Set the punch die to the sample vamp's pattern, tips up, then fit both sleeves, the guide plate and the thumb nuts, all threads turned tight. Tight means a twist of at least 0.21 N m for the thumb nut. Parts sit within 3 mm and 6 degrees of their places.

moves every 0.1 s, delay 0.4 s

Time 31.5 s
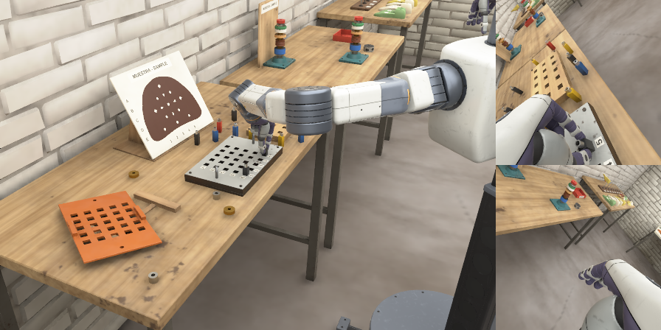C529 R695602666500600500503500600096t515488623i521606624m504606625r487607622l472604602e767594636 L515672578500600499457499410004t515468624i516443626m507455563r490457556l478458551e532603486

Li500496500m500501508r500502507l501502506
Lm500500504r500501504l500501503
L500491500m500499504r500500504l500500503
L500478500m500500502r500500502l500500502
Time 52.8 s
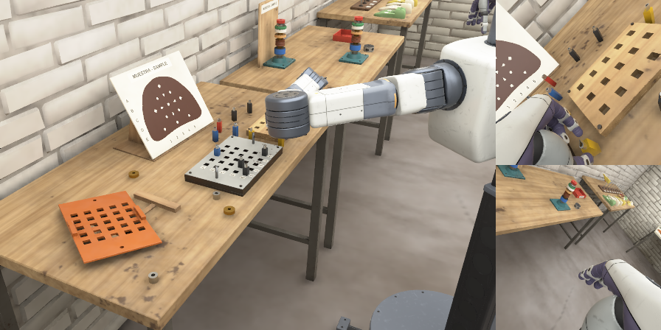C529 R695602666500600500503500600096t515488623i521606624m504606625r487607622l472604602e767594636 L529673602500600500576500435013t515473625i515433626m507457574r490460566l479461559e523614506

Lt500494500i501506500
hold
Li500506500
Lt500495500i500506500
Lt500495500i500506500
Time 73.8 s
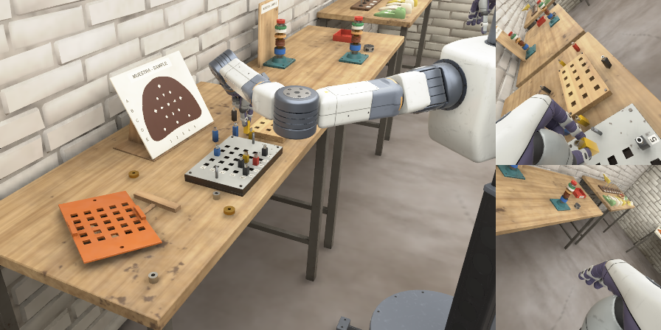C529 R695602666500600500503500600096t515488623i521606624m504606625r487607622l472604602e767594636 L499655586501600500459500409003t515466625i516442626m507455563r490457556l478458551e526608496

L493522494
L499515499
L500507500
hold
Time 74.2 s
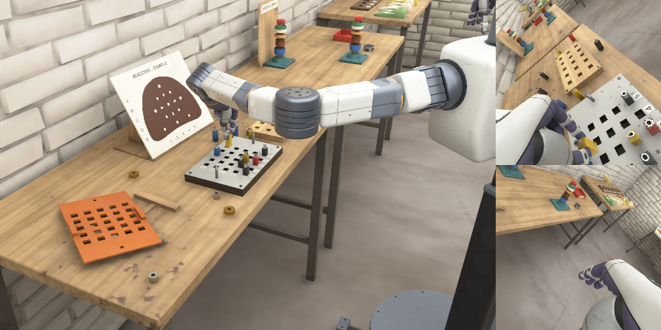C529 R695602665500600500503500600096t515488623i521606624m504606625r487607622l472604602e767594636 L487661575500600500456500410003t515466625i516442626m507455563r490457556l478458551e527608495

L500500500
Lt502490497
L500500500501500500500
L500502500502498499500
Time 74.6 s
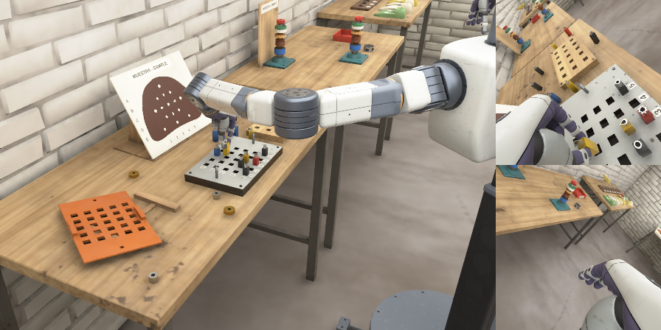C529 R695602666500600500503500600096t515488623i521606624m504606625r487607622l472604602e767594636 L486666574500600500456500410003t515466625i516442626m507455563r490457556l478458551e527609495

L500503499503497499500
L501504499503498499500
L501505500
L500506500
L500507500
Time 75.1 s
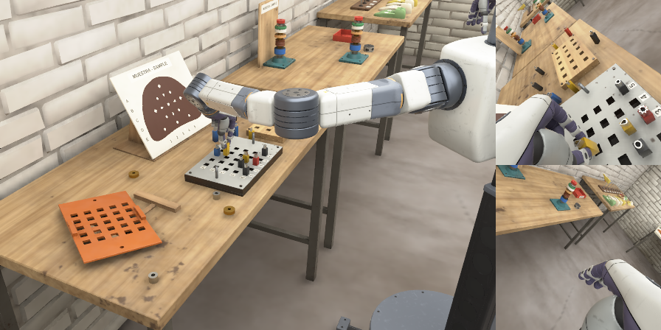C529 R695602666500600500503500600096t515488623i521606624m504606625r487607622l472604602e767594636 L486666574500600501456501410003t515466625i516442626m507455563r490457556l478458551e527608495

L500508500
L500508500
L500508500
L500507500
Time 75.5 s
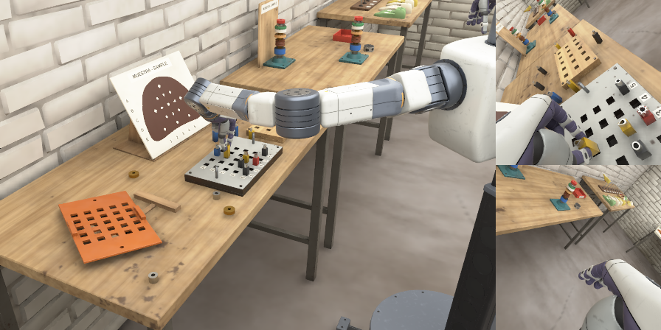C529 R695602666500600500503500600096t515488623i521606624m504606625r487607622l472604602e767594636 L486668574501600504458504409003t515466625i516442626m507455563r490457556l478458551e527608494

hold
L500502500
hold
hold
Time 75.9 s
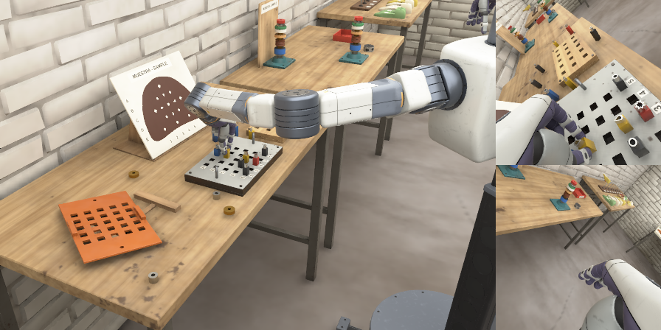C529 R695602666500600500503500600096t515488623i521606624m504606625r487607622l472604602e767594636 L486671574501600503458504409003t515466625i516442626m507455563r490457556l478458551e527609495

L500500500t501493498i501508497
Lt500498500i500502500
Lt500502500i500498500
Lt500504500i500496500
L500500500t500506499i499492499m500500501r500501501l500500501
Lt500508500i499491499m500502504r500502504l500501504
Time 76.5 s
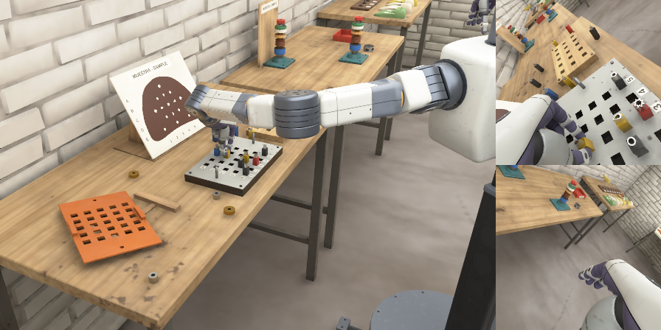C529 R695602666500600500503500600096t515488623i521606624m504606625r487607622l472604602e767594636 L486672574501600504458504409003t515466625i516442626m507455563r490457556l478458551e527609495

Lt500504500i499495500m500503506r500501503l500501503
Lt500501500i500499500m500501505r500501506l501502505
L500493500l501500503
L500482500m500500502r500500503l500500503
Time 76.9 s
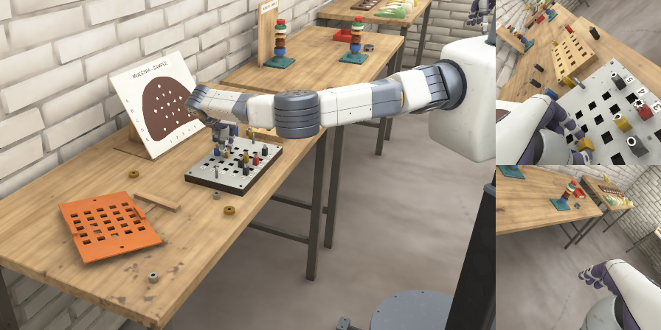C529 R695602666500600500503500600096t515488623i521606624m504606625r487607622l472604602e767594636 L486672574501600503458504409008t515470625i516438626m507455563r490457556l478458551e527609495

L500467503500499500500m499500502r500500502l500500502
L501455507500497500500r500500502
L501456521500493500500m500500502r500500502
L502468542499488500500m500500502r500500502l501500501
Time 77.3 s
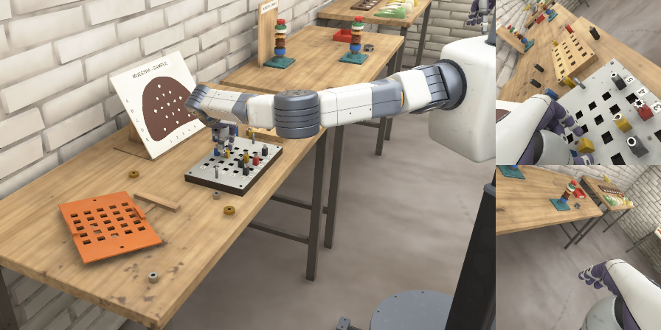C529 R695602666500600500503500600096t515488623i521606624m504606625r487607622l472604602e767594636 L486672574501600503458504409014t515474624i515433626m507457569r490459562l478460556e527609495

L504483561499483500500m500500502
L504493570499478500500m500500502r500501501
L504498571499475500500m500500502l500501501
L505499570500473500500
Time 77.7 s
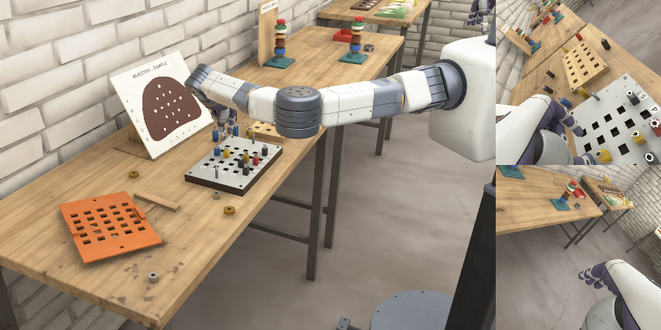C529 R695602665500600500503500600096t515488623i521606624m504606625r487607622l472604602e767594636 L486657577501600504462504408013t515473624i515433626m506457571r490459564l478460558e527607494

L505500570500472501500m500499501e493511547
L505501570500471501500e495508552
L504501569499472500500l501500500e498505558
L504504568499474500500
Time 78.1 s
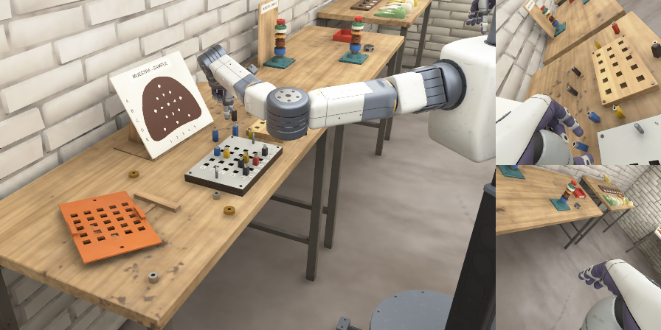C529 R695603666500600500503500600096t515488623i521606624m504606625r487607622l472604602e767594636 L487652602501600502487502401013t515473624i515433626m506457573r490460566l479460559e523614508

L504508562499477500500
L504515554500480501500
L502522542500484501500
L501528529500489501500
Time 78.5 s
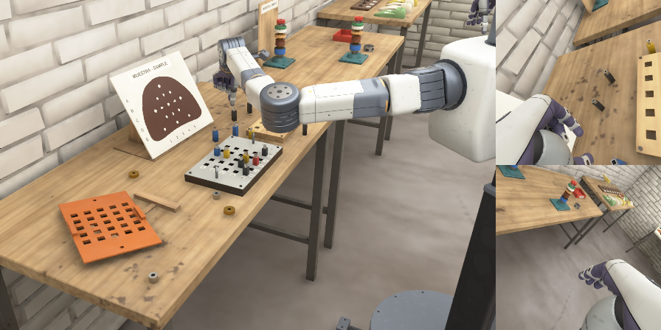C529 R695602665500600500503500600096t515488623i521606624m504606625r487607622l472604602e767594636 L489652628500600501524501403013t515473624i515433626m506456574r490460566l478461560e521618528

L500529517500492500500
L500526508500495500500
L500518502500497500500
L500509500
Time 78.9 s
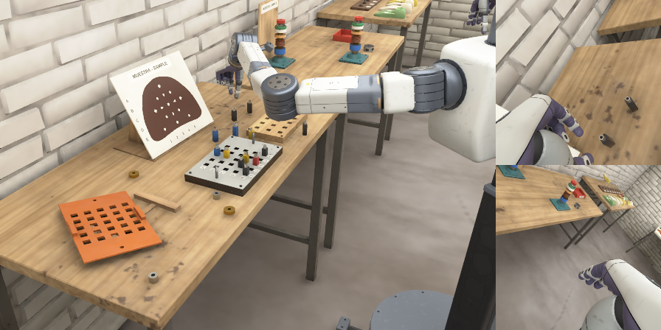C529 R695603666500600500503500600096t515488623i521606624m504606625r487607622l472604602e767594636 L490657650500600500549500413013t515473624i515433626m506456574r490460566l479461560e523620549

hold
hold
hold
hold
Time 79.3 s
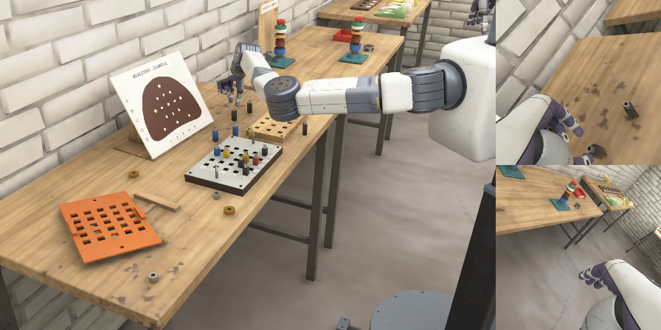C529 R695602666500600500503500600096t515488623i521606624m504606625r487607622l472604602e767594636 L491666654500600500556500417013t515473624i515433626m506456574r490460566l479461560e525624554

hold
L499500499
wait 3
L500508500
L500515499499500500500
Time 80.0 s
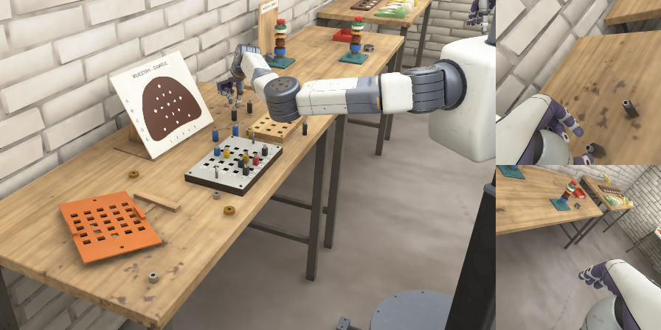C529 R695602666500600500503500600096t515488623i521606624m504606625r487607622l472604602e767594636 L490667654500600500556500417013t515473624i515433626m506456574r490460566l479461560e525624554

L500518499
L500515500
L501511500
L501508500
hold
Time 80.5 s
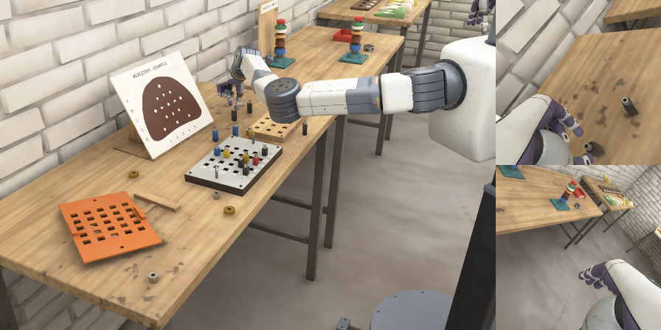C529 R695602666500600500503500600096t515488623i521606624m504606625r487607622l472604602e767594636 L490669654500600500556500417013t515473624i515433626m506456574r490460566l479461560e526625554

hold
hold
hold
hold
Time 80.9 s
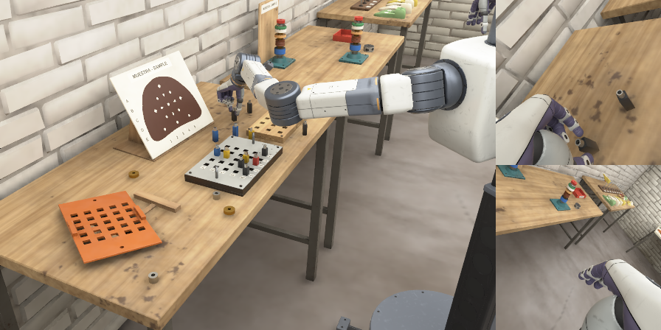C529 R695602666500600500503500600096t515488623i521606624m504606625r487607622l472604602e767594636 L490674654500600499556499417013t515473624i515433626m506456574r490460566l479461560e526627554

hold
L500499501
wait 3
Lt500495500i500506500
hold
Lt500495500i500506500
Lt500496500i501507500
